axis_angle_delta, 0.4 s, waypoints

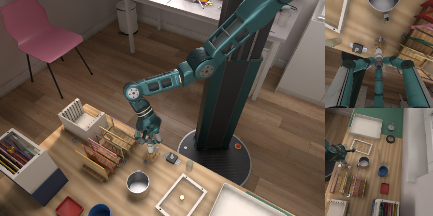R 276 -423 141, 0 -1 -100, -68 -73 1, 22, tips 0 -20 151, 17 10 151, -16 9 151. Base. Camera 815 -384 959, -65 2 -76, 3 100 0

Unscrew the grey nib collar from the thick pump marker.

position: 0.0 0.1 0.0; rotation: 0.00 0.00 -1.00 46.9; gripper: 2.7; thumb: 0.0 -0.3 0.1; index: 0.2 0.1 0.0; middle: -0.3 0.2 0.1
base: 0.1 0.0 0.0
